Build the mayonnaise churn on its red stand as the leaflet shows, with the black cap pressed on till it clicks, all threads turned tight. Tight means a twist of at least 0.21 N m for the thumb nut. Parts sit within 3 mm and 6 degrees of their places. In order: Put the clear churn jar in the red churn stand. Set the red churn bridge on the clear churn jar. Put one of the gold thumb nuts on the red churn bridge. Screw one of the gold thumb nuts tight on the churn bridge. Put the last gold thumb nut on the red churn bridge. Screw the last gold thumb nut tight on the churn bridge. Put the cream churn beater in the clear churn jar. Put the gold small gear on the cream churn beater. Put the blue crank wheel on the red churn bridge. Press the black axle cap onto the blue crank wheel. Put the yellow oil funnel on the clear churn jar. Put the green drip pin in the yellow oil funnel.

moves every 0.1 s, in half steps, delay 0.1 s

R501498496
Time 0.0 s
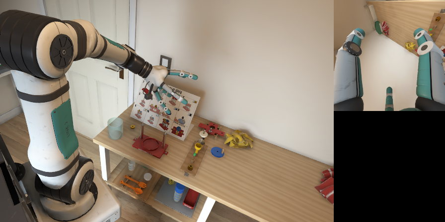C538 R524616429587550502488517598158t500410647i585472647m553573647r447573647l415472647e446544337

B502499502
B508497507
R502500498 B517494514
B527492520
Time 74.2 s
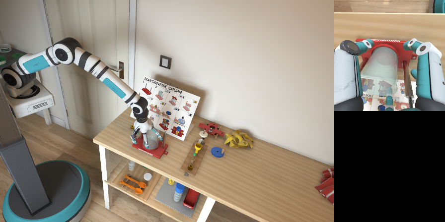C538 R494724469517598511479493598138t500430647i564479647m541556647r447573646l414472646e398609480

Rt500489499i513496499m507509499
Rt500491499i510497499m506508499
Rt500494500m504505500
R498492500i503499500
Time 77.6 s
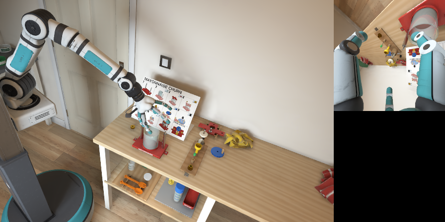C538 R508679457561579495534479592155t500417647i579475647m549567647r447573646l414472647e381579467

Rr500499500 B480447525
Rr501498500 B479446525
B479447525
Rr501498500 B480448524
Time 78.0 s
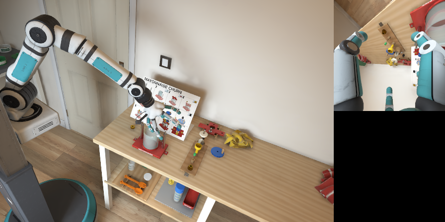C538 R522679448561579500526479594154t500417647i579475647m549567647r448572646l414472647e396579446

Rr501498500l501500500 B481450523
Rr502498500l502500500 B482453522
Rr502498500l502501500 B483458520
Rr502498500l502501500 B485462518
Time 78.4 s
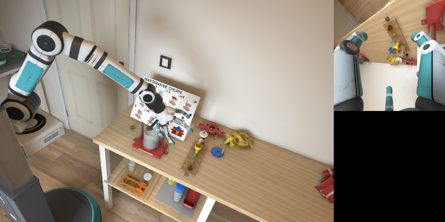C538 R534679442561579505520479596152t500417647i579475647m549567647r450569647l416472647e408579432

Rl502501500 B487467515
Rl502501500 B489473513
Rl502501500 B492479510
Rl502501500 B494486507
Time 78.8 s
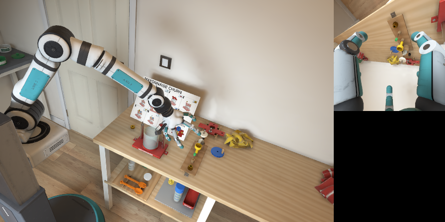C538 R542679439561579507515479597150t500417647i579475647m549567647r451567647l419474647e416579424

Rl502500500 B497493503
B499496502
B500494503
B500487505
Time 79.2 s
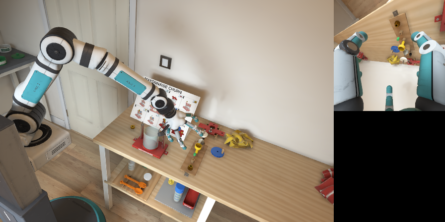C538 R543679438561579508514479597150t500417647i579475647m549567647r451567647l421474647e417579422

B500479508
B500471511
B500465513
B500459516
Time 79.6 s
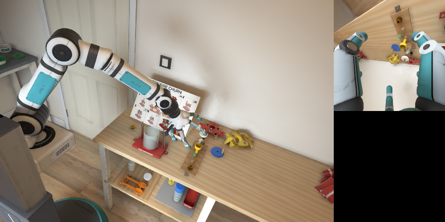C538 R551679439561579510512479597150t500417647i579475647m549567647r451567647l421474647e428579419

B501454518
B501449520
B501444522
B501440524
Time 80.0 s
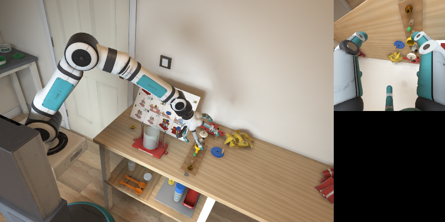C538 R567679440560579513506479598150t500417647i579475647m549567647r451567647l421474647e446579413

B501438524
B501436525
B501434526
B501432527
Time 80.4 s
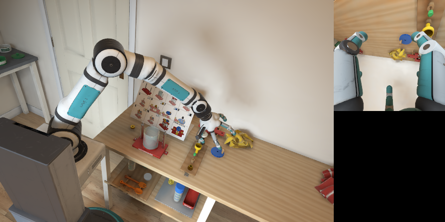C538 R589679444559579517499479598150t500417647i579475647m549567647r451567647l421474647e470579408

B501432527
B501434526
B501436525
B501438524
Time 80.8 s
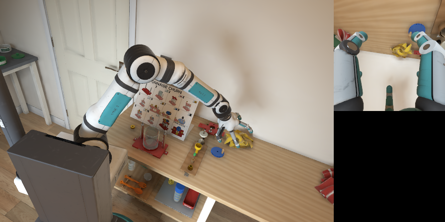C538 R609679448558579521492479597150t500417647i579475647m549567647r451567647l421474647e490579404

B501441523
B501445522
B501449520
B501454518
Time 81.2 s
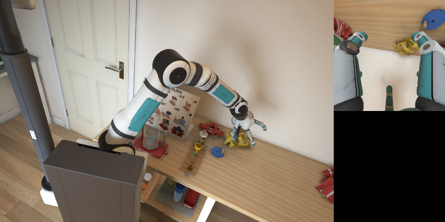C538 R628679455556579525485479597150t500417647i579475647m549567647r451567647l421474647e512579402

B500460516
B500466514
B500473511
B500480508
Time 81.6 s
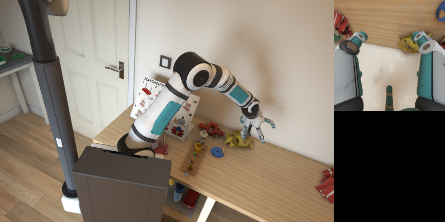C538 R643679460554579528480479596150t500417647i579475647m549567647r451567647l421474647e531579402

B500487505
hold
hold
hold
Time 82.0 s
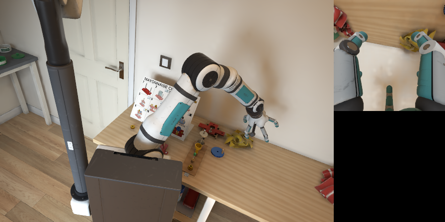C538 R646679462554579529479479596150t500417647i579475647m549567647r451567647l421474647e533579402

hold
hold
hold
hold
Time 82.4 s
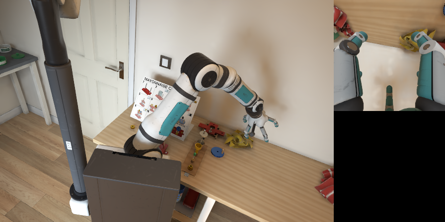C538 R646679462554579529479479596150t500417647i579475647m549567647r451567647l421474647e534579402

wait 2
Rt500499500i504498499m500501500r499501500l496499499
Rt500497500i511496496m501502500r498502500l488496495
Rt500495500i523492490m503504500r497504500l477493490
Rt500495500i524492488m503504500r497504500l475492487
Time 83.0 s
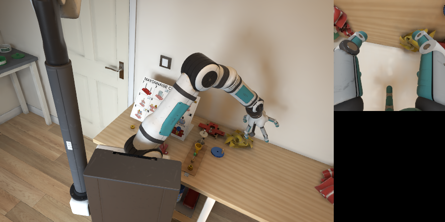C538 R646679462554579529479479596155t500415647i586472645m550569647r450569647l414472645e534579402

Ri519494489m502503500r498503500l481494489
Rt500498500
Ri506498495l493498494
Ri505498496
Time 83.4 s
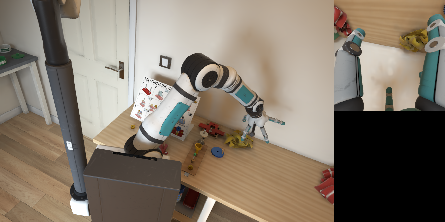C538 R646679462554579529479479596158t500410647i608465633m553573647r447573646l390464632e534579402

R498498500t500501500i504499497m499499500r501499500
R492502511502500502500t500505500m497496500r503496500
R481508525503502505500t500508500m496494500r505494500
R468516547508506510500t500510500m495493500r506492500
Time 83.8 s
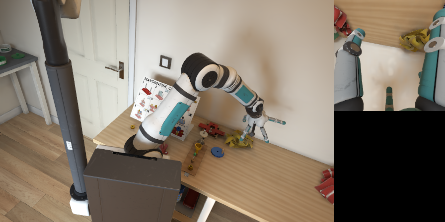C538 R645680463553579530480478595157t500413647i613463629m551570647r449570647l387463629e534579403

R457524563514512513500t500510500m494492500r506492500
R451530574517516516500t500508500m494492500r506492500
R450532578519522518500t500506500m494491500r506492500
R450534580520526524500t500505500m494492500r505492500
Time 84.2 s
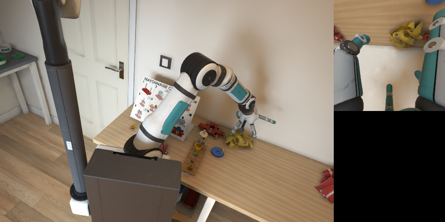C538 R637685475549581532489469594135t500425647i613463629m544561647r456561647l387463629e534581407

R450536580519530528500t500506500m498497500r502496500
R448540577516534532500t500507500m498497500r502497500
R450540578511538535500t500499500m498497500r503497500l501500501
R452542576507540538500m500501500r501500500
